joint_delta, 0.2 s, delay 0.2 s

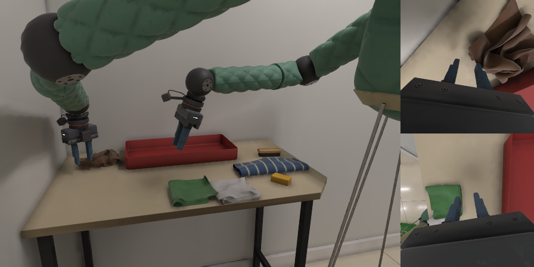R joints 60 17 -87 103 52 -72 14, 648 194 133, 16 30 -94, 95 -31 6, 30. L joints 65 38 -84 60 78 -71 33, 940 406 48, 0 -1 -100, 19 -98 1, 37. Torso joints 865. Base. Camera -55 697 417, 73 -62 -28, -65 -76 0

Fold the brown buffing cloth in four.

L504495487492504502348503 B500500500
